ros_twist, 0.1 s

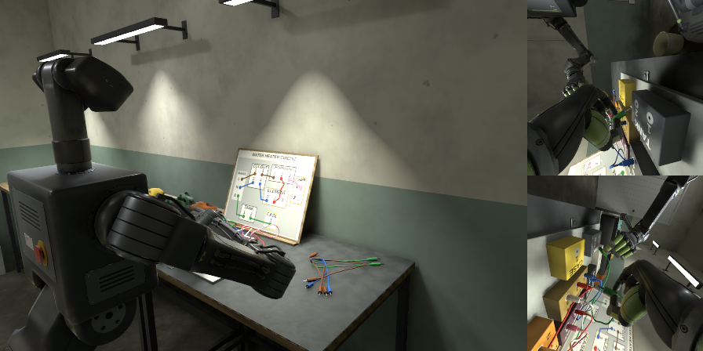R 485 197 140, 83 35 -43, -34 94 10, 3, tips 17 32 106, 19 54 108, 7 45 63, -10 43 56, -22 41 51. L 462 322 82, 64 -45 -62, 49 86 -12, 2, tips 18 -34 107, 19 -55 109, 7 -45 63, -10 -42 56, -22 -42 51. Base. Camera -227 -735 564, 72 67 -21, 68 -74 -4

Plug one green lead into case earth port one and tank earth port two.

right_twist: {linear: {x: 0.000, y: 0.000, z: 0.000}, angular: {x: 0.00, y: 0.00, z: 0.00}}
right_gripper: {position: 0.000}
right_thumb: {thumb_x: 0.000, thumb_y: 0.000, thumb_z: 0.000}
right_index: {index_x: 0.000, index_y: 0.000, index_z: 0.000}
right_middle: {middle_x: 0.000, middle_y: 0.000, middle_z: 0.000}
right_ring: {ring_x: 0.000, ring_y: 0.000, ring_z: 0.000}
right_little: {little_x: 0.000, little_y: 0.000, little_z: 0.000}
left_twist: {linear: {x: -0.005, y: 0.006, z: 0.002}, angular: {x: -0.05, y: -0.04, z: 0.00}}
left_gripper: {position: 0.000}
left_thumb: {thumb_x: 0.000, thumb_y: 0.000, thumb_z: 0.000}
left_index: {index_x: 0.000, index_y: 0.000, index_z: 0.000}
left_middle: {middle_x: 0.000, middle_y: 0.000, middle_z: 0.000}
left_ring: {ring_x: 0.000, ring_y: 0.000, ring_z: 0.000}
left_little: {little_x: 0.000, little_y: 0.000, little_z: 0.000}
cmd_vel: {linear: {x: 0.000, y: 0.000}, angular: {z: 0.00}}
